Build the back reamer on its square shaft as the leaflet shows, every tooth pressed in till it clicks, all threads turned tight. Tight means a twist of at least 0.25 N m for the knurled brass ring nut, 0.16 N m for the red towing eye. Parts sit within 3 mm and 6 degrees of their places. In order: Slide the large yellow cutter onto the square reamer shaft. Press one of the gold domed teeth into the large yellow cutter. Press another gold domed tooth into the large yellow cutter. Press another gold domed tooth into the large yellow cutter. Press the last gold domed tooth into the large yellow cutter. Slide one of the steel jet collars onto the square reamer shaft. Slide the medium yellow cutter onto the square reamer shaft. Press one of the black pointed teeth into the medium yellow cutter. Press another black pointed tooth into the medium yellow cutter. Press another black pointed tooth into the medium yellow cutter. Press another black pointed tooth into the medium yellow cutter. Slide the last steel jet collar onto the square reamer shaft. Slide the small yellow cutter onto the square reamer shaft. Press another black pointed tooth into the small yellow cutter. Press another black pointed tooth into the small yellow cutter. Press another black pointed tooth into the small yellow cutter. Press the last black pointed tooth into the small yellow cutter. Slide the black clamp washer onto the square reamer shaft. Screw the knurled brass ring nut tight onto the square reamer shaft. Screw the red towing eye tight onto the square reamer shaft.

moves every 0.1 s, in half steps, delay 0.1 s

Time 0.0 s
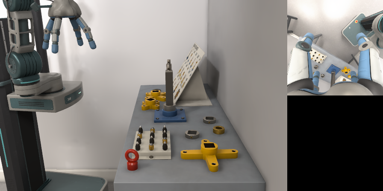C517 R433525515500600500526500597160t500407658i593500658m500593658r407500658e379483556

hold
R500494500
R500480500e500482500
R500464500e500464500
R500454500e500456500
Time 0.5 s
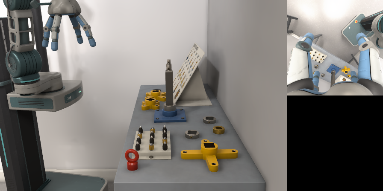C517 R433522514500600500526500597160t500407658i593500658m500593658r407500658e379481556

R500454500e503458500
R500460500e500460500
R500472500e496462502
hold
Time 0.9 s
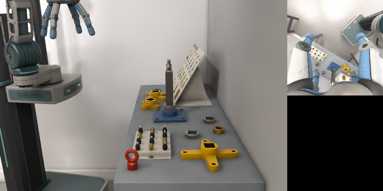C517 R433513514500600500526500597160t500407658i593500658m500593658r407500658e380472556

hold
hold
hold
hold
B502500497
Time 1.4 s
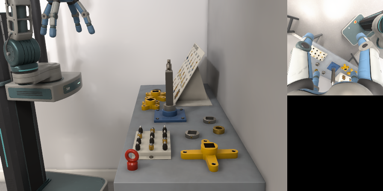C517 R433512514500600500526500597160t500407658i593500658m500593658r407500658e379470556

B510500487
B523499472
R504502498 B535499455
B544498444
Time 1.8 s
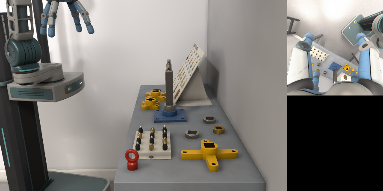C517 R434512511500600500530500596160t500407658i593500658m500593658r407500658e382470555

B551497437
R498500499 B554497434
B552497436
B547497442
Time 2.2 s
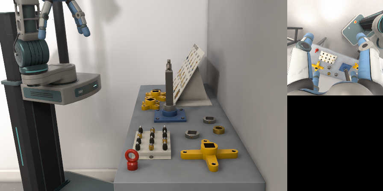C517 R435512492500600500547500588160t500407658i593500658m500593658r407500658e392470545

B539498452
B529499467
B516499482
R500498503
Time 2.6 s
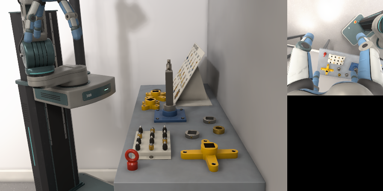C517 R434512476500600500560500580160t500407658i593500658m500593658r407500658e399470536

hold
hold
hold
hold
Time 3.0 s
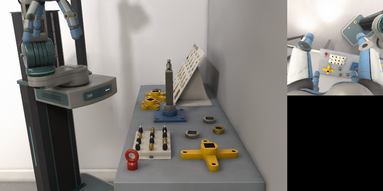C517 R434512476500600500561500579160t500407658i593500658m500593658r407500658e400470535

hold
R513510499t500511500i490500500m500490500r510500500
R528522498500502500500t500512500i488500500m500488500r512500500
R550538496t500511500i489500500m500489500r511500500
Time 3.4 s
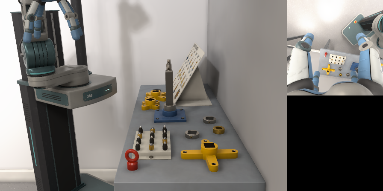C517 R435513476500600500561500579160t500409658i591500658m500591658r409500658e400470535

R564548494500504500500t500510499i490500499m500490499r510500499
R575558495500504500500t500511500i489500500m500489500r511500500
R582562495500504500500t500511500i489500500m500489500r511500500
R583564494498504499500t500512500i489500500m500489500r511500500
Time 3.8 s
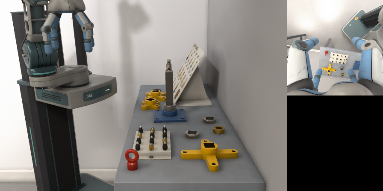C517 R447523475500600500563500578132t500425658i577500658m500577658r423500658e405470532

R583566494498504499500t500511500i489500500m500489500r511500500
R583564494498504496500t500511500i489500500m500489500r511500500
R585564495500504493500t500512500i489500500m500489500r511500500
R585564492500504490500t500505500i489500500m500489500r511500500
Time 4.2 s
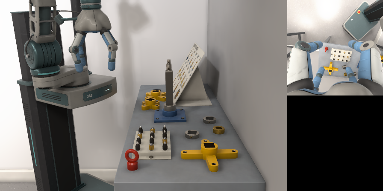C517 R466537473500600500565500576106t500439658i564500658m500564658r436500658e415472525

R585564492500504490500t500505500i495500500m500495500r505500500
R583562494498504489500i495500500m500495500r505500500
R583562494499504487500t500505499i494500499m500494499r506500499
R585562492499502487500t500514497i479500496m500479496r521500496
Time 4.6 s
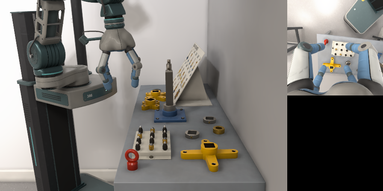C517 R484551472506600500567496574089t500447658i555500658m500555658r445500658e426475519

R586562490499504487500t500499500i499500500m500499500r501500500e547532472
R585562492498504486500t500496501
R583562491499504484500
R586562490499504484500
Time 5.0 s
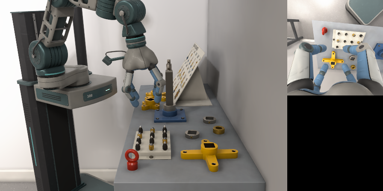C517 R503565470515599500569490572078t500450657i548500657m500548657r452500657e437482512

R586562490499504484500
R585560492499504484500
R583560491500504483500
R583562491500504483500
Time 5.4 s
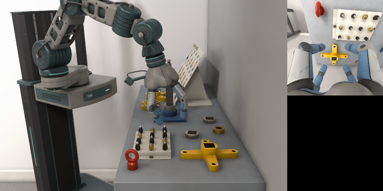C517 R521578469525597499569483570085t500448658i552500658m500552658r448500658e450490507

R579558490499504484500
R566550491499504487500
R549540494500504490500
R528532495
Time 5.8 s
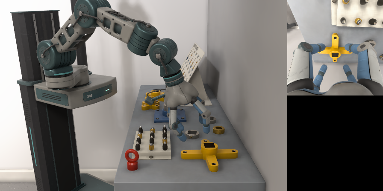C517 R538591467534594499569476568085t500448658i552500658m500552658r448500658e461499503

R511524498
R502512497
hold
R498500499
